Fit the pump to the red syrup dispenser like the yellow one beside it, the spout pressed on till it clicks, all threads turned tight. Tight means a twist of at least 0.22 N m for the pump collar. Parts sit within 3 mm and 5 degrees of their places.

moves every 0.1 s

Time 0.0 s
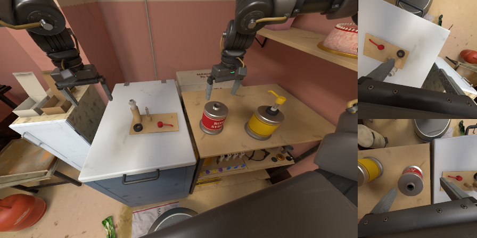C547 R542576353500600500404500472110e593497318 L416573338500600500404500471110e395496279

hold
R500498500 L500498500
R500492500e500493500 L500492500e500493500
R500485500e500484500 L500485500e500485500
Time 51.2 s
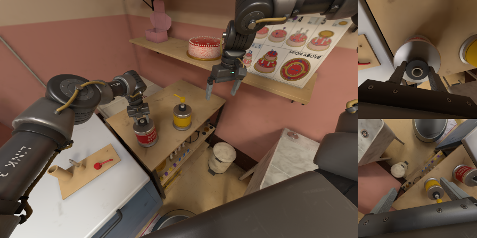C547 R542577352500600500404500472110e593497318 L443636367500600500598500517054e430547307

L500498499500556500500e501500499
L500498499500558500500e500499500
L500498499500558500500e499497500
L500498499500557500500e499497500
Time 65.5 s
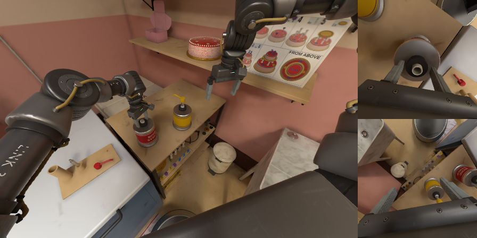C547 R542576353500600500404500472110e593497318 L442633367499600500453499412066e430544307

L488464492500499499466
L475470484500496500500
L464483477500492500500
L458495473500491500500
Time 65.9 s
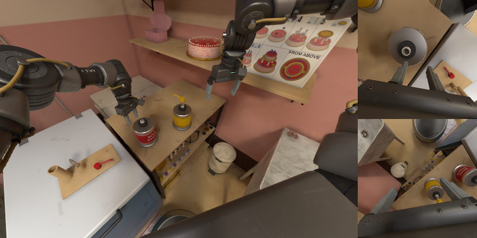C547 R542577353500600500404500472110e593497318 L431623360500600500460500408040e416531304

L454501472500491499500
L455504471500491500500
L455504471500491500500
L456504471499491500500
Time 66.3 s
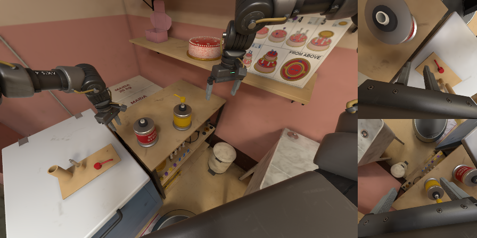C547 R542576353500600500404500472110e593497318 L412625348500600501472501404032e394528296

L455505471499491500500
L456507472499491500500
L456508472500491500500e460508474
L456508472500492500500e461510472
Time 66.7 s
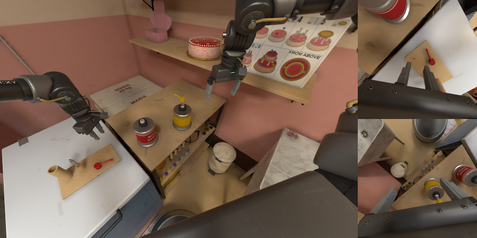C547 R542576353500600500404500472110e593497318 L395627338500600500484500401032e377529285

L455509472500492500500e464509471
L457509473500492500500e467512471
L457510472500491500500e468513469
L456511471499491500500e472512470
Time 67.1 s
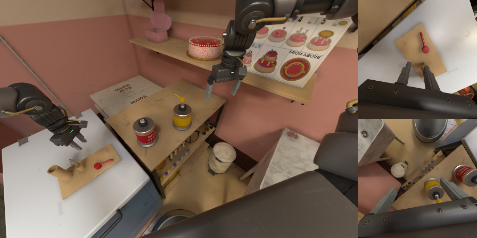C547 R542576353500600500404500472110e593497318 L374631324500600500498500400032e362534272

L457510473500492500500
L462510477500492500500
L470510481500493501500e484514479
L482512488e490515488
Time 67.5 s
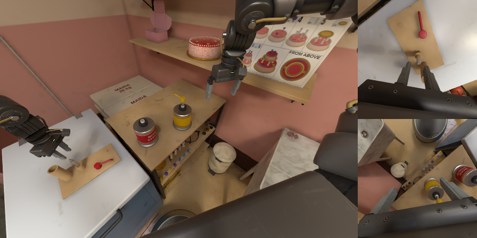C547 R542576353500600500404500472110e593497319 L359636315500600500509500400032e353538261

L491514494
L498509499500500500500
L500503500
hold
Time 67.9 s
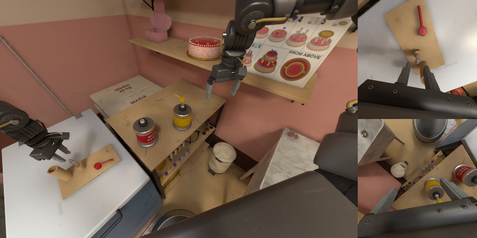C547 R542576352500600500404500472110e593497318 L358639314500600500509500400032e352541260

hold
L500504499
L500509500
L500518500
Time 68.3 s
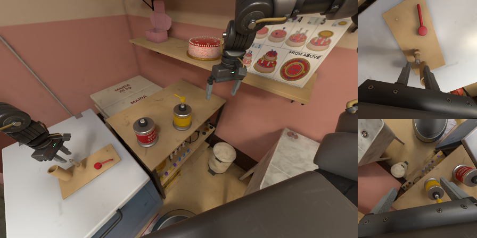C547 R542576353500600500404500472110e593497319 L358642314500600500509500400032e352542260

L501525500
L501529499
L500527499
L500520499
